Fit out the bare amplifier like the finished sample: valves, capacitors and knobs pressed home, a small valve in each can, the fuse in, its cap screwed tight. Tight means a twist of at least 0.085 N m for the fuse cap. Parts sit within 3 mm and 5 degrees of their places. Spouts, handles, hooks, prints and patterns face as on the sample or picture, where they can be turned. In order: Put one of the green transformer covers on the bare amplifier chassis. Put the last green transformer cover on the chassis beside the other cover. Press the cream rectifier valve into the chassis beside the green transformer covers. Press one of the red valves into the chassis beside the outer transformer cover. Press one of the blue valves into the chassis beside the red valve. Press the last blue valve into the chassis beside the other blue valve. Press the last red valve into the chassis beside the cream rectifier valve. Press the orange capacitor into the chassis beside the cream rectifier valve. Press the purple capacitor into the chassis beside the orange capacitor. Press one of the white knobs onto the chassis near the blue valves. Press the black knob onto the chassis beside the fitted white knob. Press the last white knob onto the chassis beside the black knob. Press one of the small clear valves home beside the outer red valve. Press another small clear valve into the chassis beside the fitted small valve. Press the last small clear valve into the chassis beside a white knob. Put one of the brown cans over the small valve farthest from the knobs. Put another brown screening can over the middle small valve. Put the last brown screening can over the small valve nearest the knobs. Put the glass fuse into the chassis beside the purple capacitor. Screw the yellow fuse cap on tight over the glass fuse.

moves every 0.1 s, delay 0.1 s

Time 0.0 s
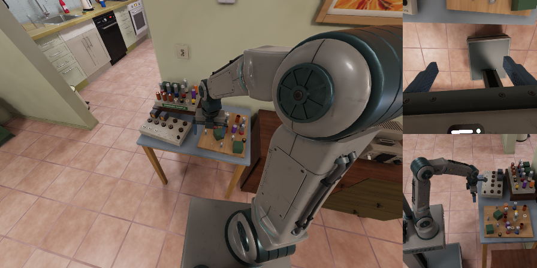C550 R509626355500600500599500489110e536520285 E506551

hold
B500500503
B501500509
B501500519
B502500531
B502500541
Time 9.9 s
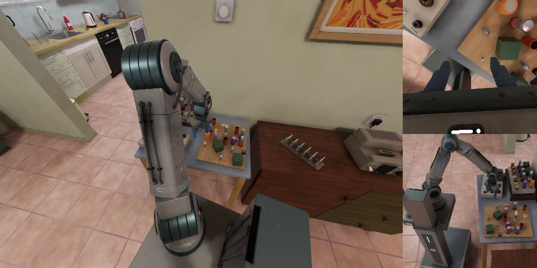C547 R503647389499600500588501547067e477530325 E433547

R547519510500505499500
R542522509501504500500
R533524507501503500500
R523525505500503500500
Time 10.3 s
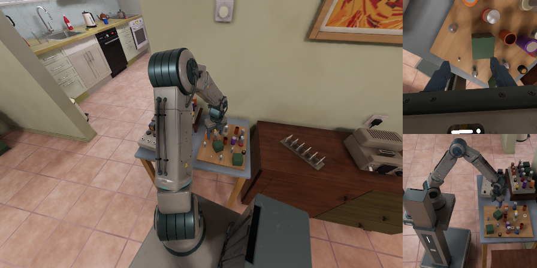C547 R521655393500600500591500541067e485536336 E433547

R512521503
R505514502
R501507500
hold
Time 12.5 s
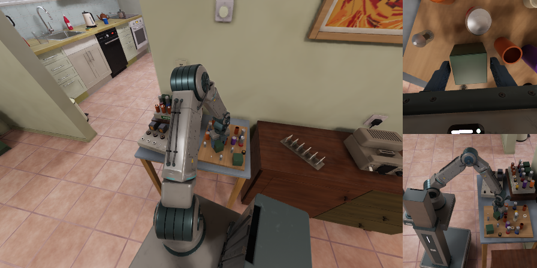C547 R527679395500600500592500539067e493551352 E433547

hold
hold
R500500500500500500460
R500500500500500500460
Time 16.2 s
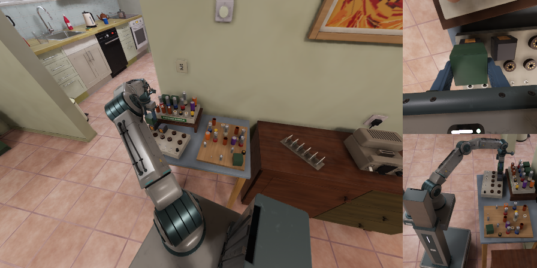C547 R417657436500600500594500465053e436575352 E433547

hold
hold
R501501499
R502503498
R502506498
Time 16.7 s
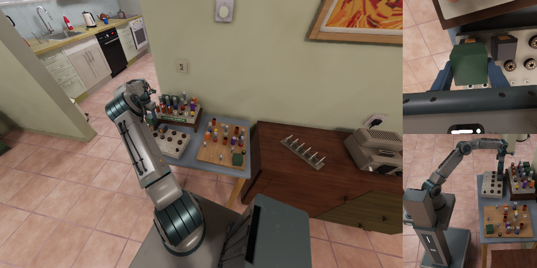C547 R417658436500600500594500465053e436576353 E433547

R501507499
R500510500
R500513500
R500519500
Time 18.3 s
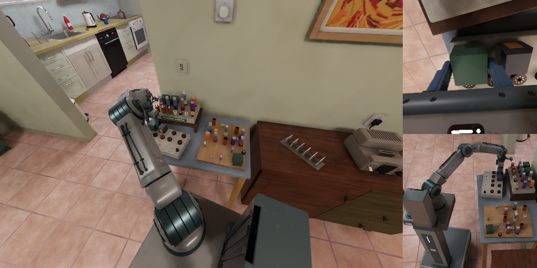C547 R417672435500600500594500465060e435582355 E433547

R501474499
R503467498
R513467494500499500500
R525475488500498500500
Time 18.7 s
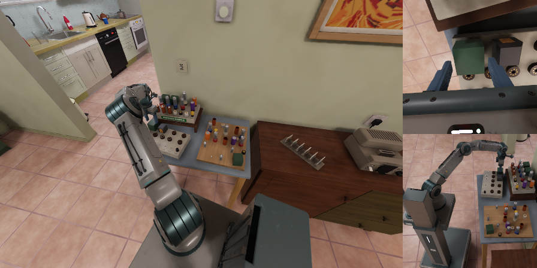C547 R418662435500600500594500465060e435577353 E433547

R537485482500498500500
R545492478500498500500
R550498476500497500500
R550500476500497500500
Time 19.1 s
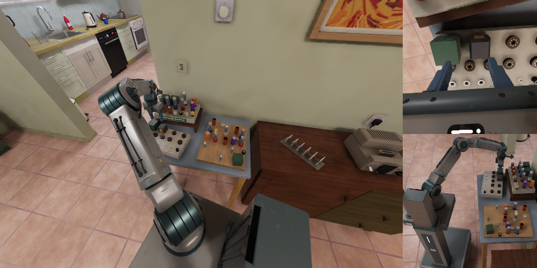C547 R431655429500600500595500467060e439563347 E433547

R550502476500497499500
R550503476500497499506
R551503476
R550503476499498500500
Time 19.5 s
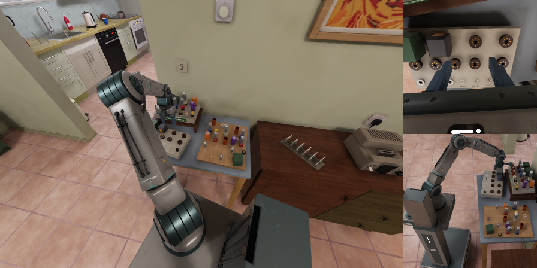C547 R452656419500600501596500472066e447552343 E433547

R550503476499497500500
R550503476500497500500
R551503476500497500500
R551503476e521489497
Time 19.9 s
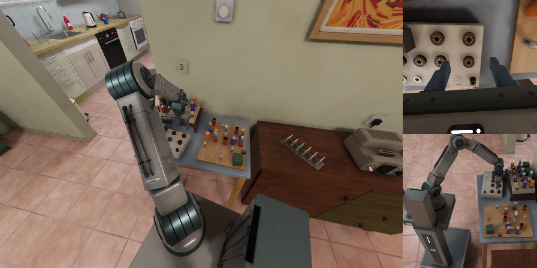C547 R473657409500600500597500475066e457545340 E433547

R551503476500498499500e521491497
R550503476500497499500
R550503476500497500500
R550503476499497500500
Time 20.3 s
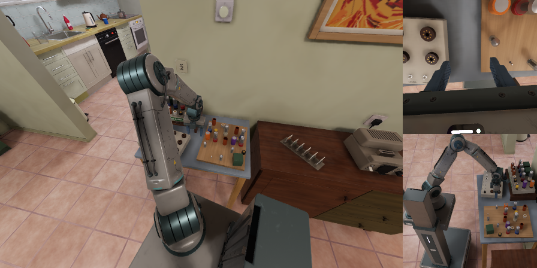C547 R494658399500600501598500479066e467540339 E433547

R550503476499497500500
R550503476500497500500
R551503476500498499500
R550503476500498499500
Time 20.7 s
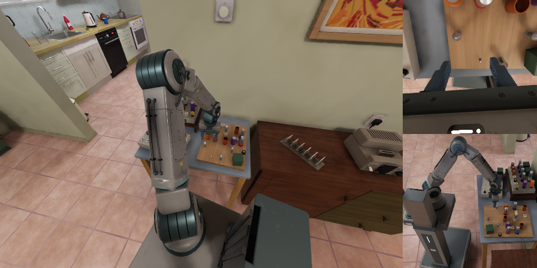C547 R514660389499600500599501483066e479538338 E433547

R550503476500497500500
R550504476500497500500
R550507476500497500500
R547510478
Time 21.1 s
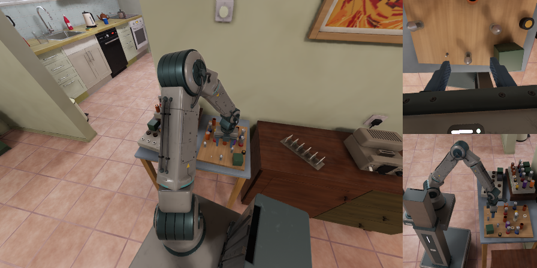C546 R535661379500600500599500487066e491538338 E433547

R540516481500498500500
R531520486
R518518492500499499500
R507514496
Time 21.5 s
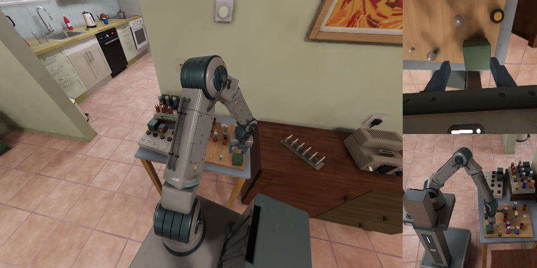C547 R552667371499600500599501490066e504541339 E433547

hold
R500503499
hold
R500500500
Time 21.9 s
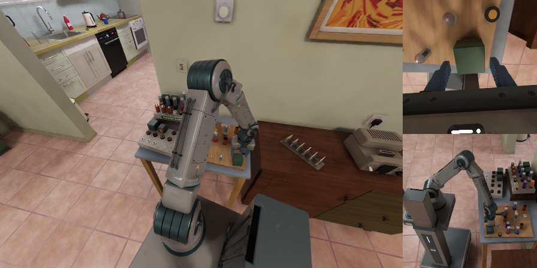C547 R554671370500600500600500490066e507543341 E433547

hold
R500504500
R500509500
R500515500499500500500
R500518501
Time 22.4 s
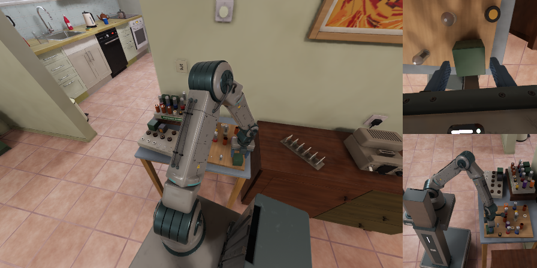C547 R554673370500600500599500490066e507544342 E433547

R500516500
R500511500
hold
hold
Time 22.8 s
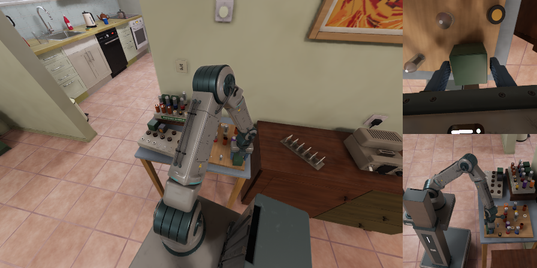C546 R554679370500600499600500490066e510548345 E433547

R500500500
hold
R500500500500500500460
R500500500500500500460
R500500500500500500460
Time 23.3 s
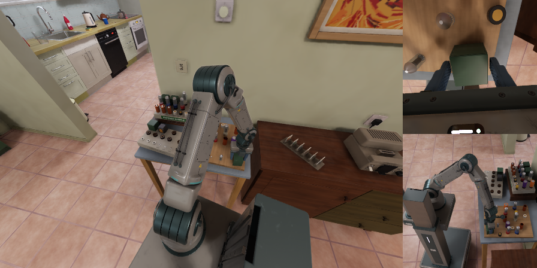C547 R554679370500600500600500490053e510548345 E433547

R500500500500500500490
R500498500500500500490
R499492500500500500490
R497484501
R490473505
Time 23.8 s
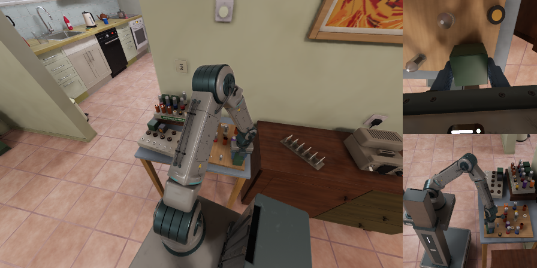C547 R554677370500600500600500490053e509548344 E433547

R482465509500501500500e472482489
R470465515500502500500e465482489
R459471519500503500500e463485490
R453479523500503500500
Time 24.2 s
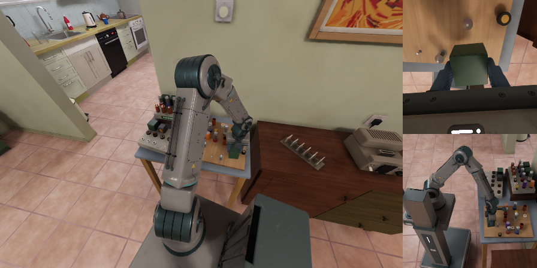C546 R545664375500600500599500488053e499541340 E433547

R450485525500503500500
R449491525500503500500
R448494526500503500500
R448496526500503501500
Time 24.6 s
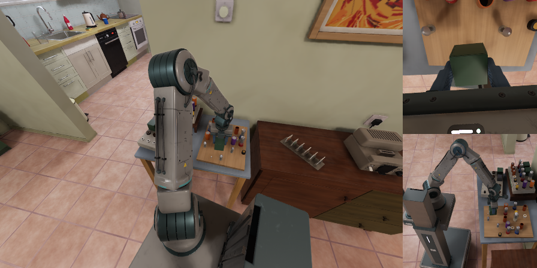C547 R524659385501600500599499484053e485538338 E433547

R448497525500503501500
R448497525500503500500
R448497525500503500500
R448497526500503500500
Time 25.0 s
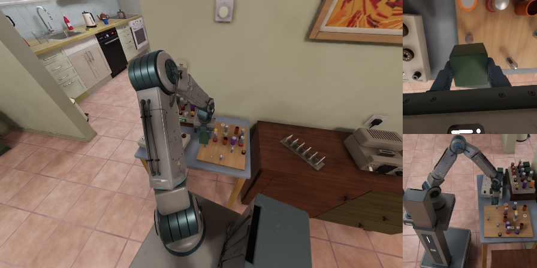C547 R502658395500600499598499479053e473539338 E433547

R448497526500504501500
R448497525
R448497525501503500500
R448497525501503500500e471515504
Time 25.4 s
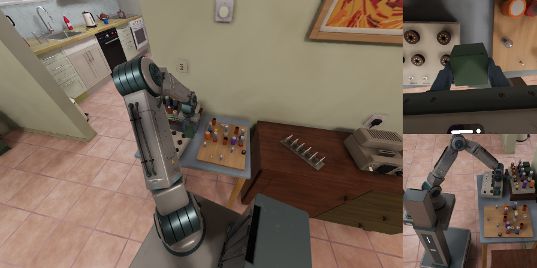C547 R481657406500600499597500475053e462543340 E433547

R448497526500504500500
R448497526500503500500
R449497526500503500500
R449497525501503501500
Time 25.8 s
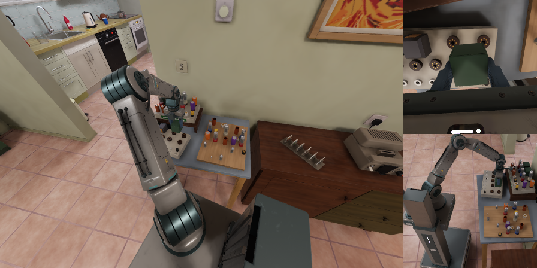C547 R460655417501600499595499470053e451549342 E433547

R449498525501503501500
R454500522500503500500
R462503519500502500500
R475506513
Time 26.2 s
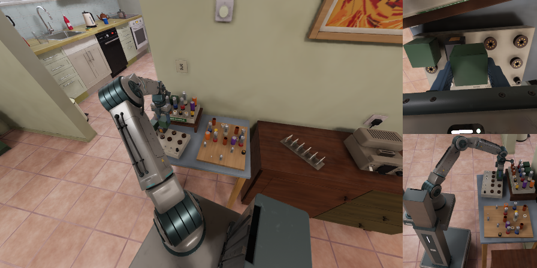C547 R440655426500600499594499466053e443559346 E433547

R487507507500501501500
R495505502
hold
hold
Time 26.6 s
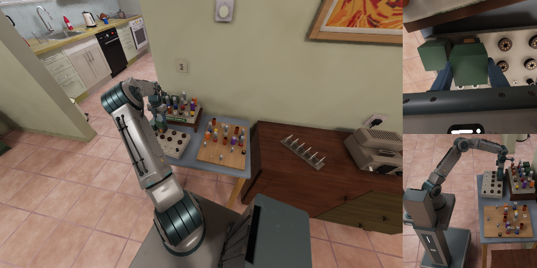C547 R434658429500600499594500465053e440564348 E433547

hold
R501503500501500500500
R501508500501501499500
R500512500
R500514500
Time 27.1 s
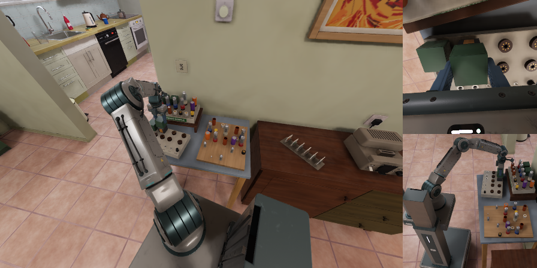C547 R435659429500600500593500464053e440564349 E433547

R500519500
R501522500
R500521500
R500516500
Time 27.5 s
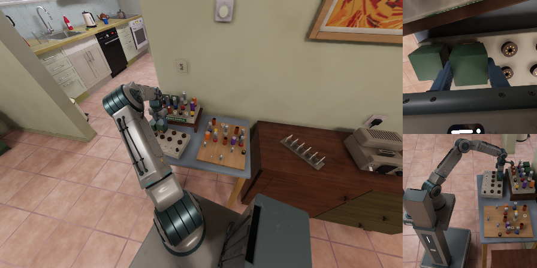C547 R435667429500600500593500464053e439568350 E433547

R500509499
R501505499
R500502500
hold
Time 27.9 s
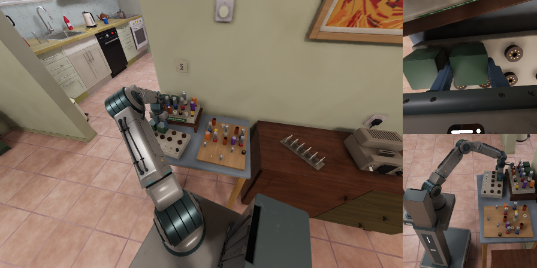C547 R435672429500600500593500464053e439570352 E433547

hold
R500501500500499500510
R500501500500499500507
hold
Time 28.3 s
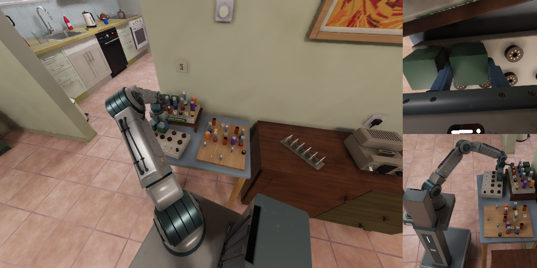C546 R435672429500600500593500464063e439571352 E433547

hold
R500495499
R500489500
R500477500
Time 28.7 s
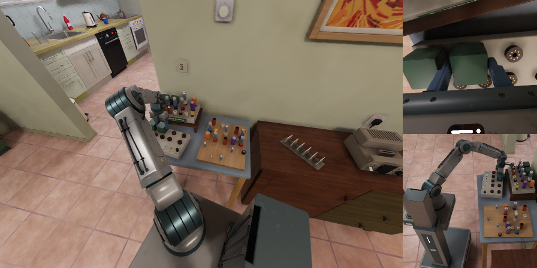C547 R435671429500600500594500465060e439570352 E433547

R500465500
R505460499
R514465499
R528475500500501500500e510484495
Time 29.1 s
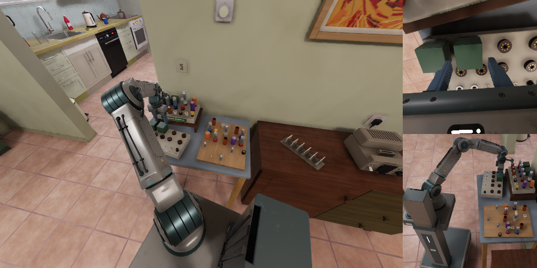C546 R436657429500600500594500465060e440564349 E433547

R542484499
R552491498500500500500
R557497498
R558501498
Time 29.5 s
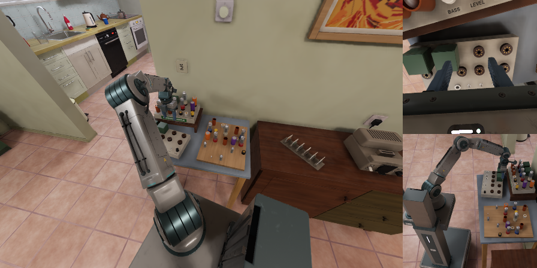C546 R454652428500600500593500464060e446558348 E433547

R557503498
R557502499500500500493
R557502498
R557503498
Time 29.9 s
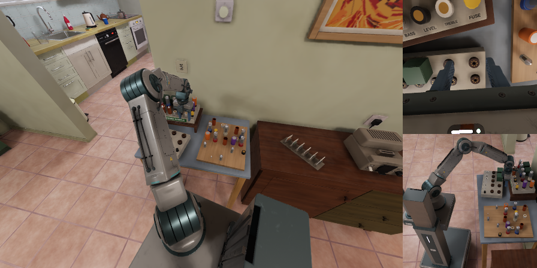C547 R477652428500600500594500465053e457555350 E433547

R557503498
R558503499
R558502499
R557502498
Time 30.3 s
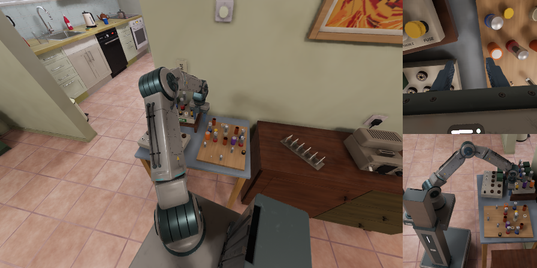C547 R501654427500600500594500465053e469555354 E433547

R556503498e528509509
R557503498e529511510
R557504498
R554506498
